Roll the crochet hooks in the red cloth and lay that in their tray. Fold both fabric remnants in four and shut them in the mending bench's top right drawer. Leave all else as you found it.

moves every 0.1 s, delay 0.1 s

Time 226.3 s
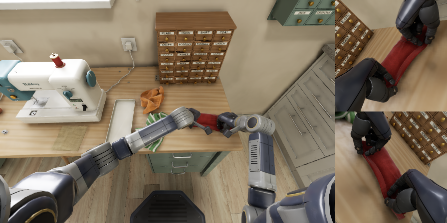C555 R563663341500600499462500593000t515537624i516557626m506543574r490540566l479539560e563630245 L528663346500600500447500415000t515463624i516443626m506457574r490460566l478461559e444618288 E500555

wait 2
R499500498
R499500497 L499499498
R499499496 L499500496
R499499496 L499500495
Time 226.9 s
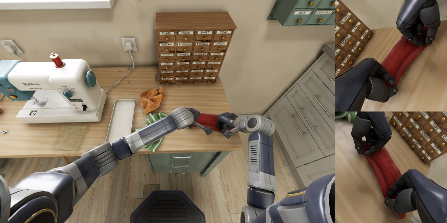C555 R563663341500600499462500593000t515537624i516557626m506543574r490540566l479539560e562630244 L528663346500600500447500415000t515463624i516443626m506457574r490460566l478461559e443618288 E500555

R499500495 L499500495
R499500494 L499500495
R499500494 L498500495
R498499494 L498499494
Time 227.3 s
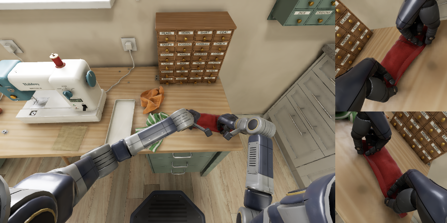C555 R563663339500600500462500593000t515537624i516557626m506543574r490540566l479539560e559630244 L528663344501600500447500415000t515463624i516443626m506457574r490459566l478461559e443619287 E500555

R499499494 L499499494
R499500494 L499500494
R499500494 L499500494
R498499494 L499499494
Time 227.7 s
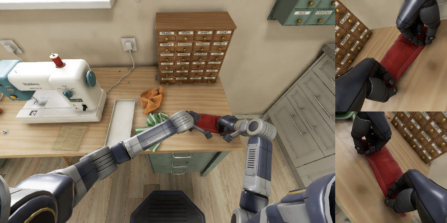C555 R563663337500600500462500593000t515537624i516557626m506543574r490540566l479539560e555631243 L528663342500600500447500415000t515463624i516443626m506457574r490460566l478461559e443620285 E500555

R499499494 L499499494
R499500494 L499500494
R499500494i500499499 L499500494
R499500494 L499499495
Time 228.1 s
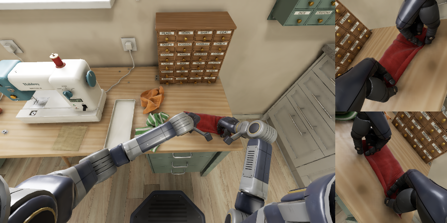C555 R563663334500600500462500593000t515537624i516557626m506543574r490540566l479539560e550631242 L528663340500600500447500415000t515463624i516443626m506457574r490459566l478461559e442621284 E500555

R499499494 L499499495
R499499495 L499499494
R499499495i500501501 L498500494e498500500
R499500495 L498500495
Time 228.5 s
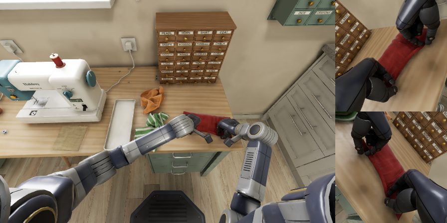C555 R562663332500600500462500593000t515537624i516556625m506544574r490540566l479539560e546631242 L527663337501600500447500415000t515463624i516443626m506457574r490459566l478461559e442621283 E500555

R499500496 L499499497
R499499497 L500499497
hold
hold
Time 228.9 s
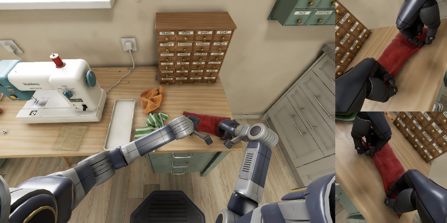C555 R562663331500600500462500593000t515537624i516557626m506544574r490540566l479539560e543630242 L527663336501600500447500415000t515463624i516443626m506457574r490460566l478461559e441622282 E500555

hold
L499500499
R499498499 L499499499
R500496498 L499497499
R500494496 L499495499
R499491496 L499493498
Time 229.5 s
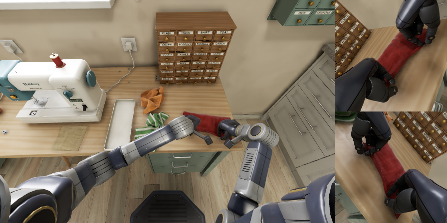C555 R562662331500600499462500592000t515537624i516557626m506544574r490540566l479539560e543630242 L527663336500600500447500415000t515463624i516443626m506457574r490459566l478461559e441622282 E500555

R499489496 L498490497
R499488496 L496488496
R499488497500501500500 L495487496
R499488498 L495486495500499500500
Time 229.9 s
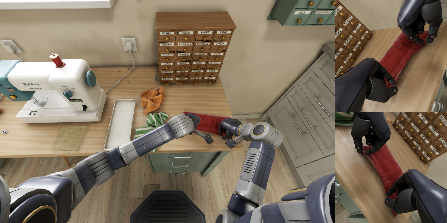C555 R562658330500600500462500593000t515537624i516557626m506544574r490540566l479539560e543630242 L526658335501600500447500415000t515463624i516443626m506457574r490459566l478461559e440622282 E500555

R498489500500502500500t500498500i499502500 L491485495500497500500t500503500i499498500
R498490502501505500500 L485484494500495501500
R497491504500507500500t500496500i499504500 L477483494500493501500t500505500i499495500
R495491506500507500500 L469481493500493500500
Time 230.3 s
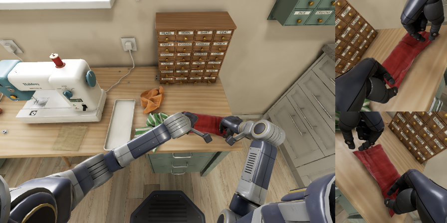C555 R561654330500600500467500595001t515535624i516558626m506544574r490540566l479539560e544630242 L521652333500600500451500413001t515465624i516442626m506457574r490459566l478461559e439623280 E500555

R494491508500507499500t500495500i499505500 L462480492500493500500t500504500i499495500e486508478
R492492510500507500500 L457480492500493500500
R492493511501508500500t500495500i500505500 L453481492500493501500t501504500i500495500
R492494511501508500500 L450481491500493501500
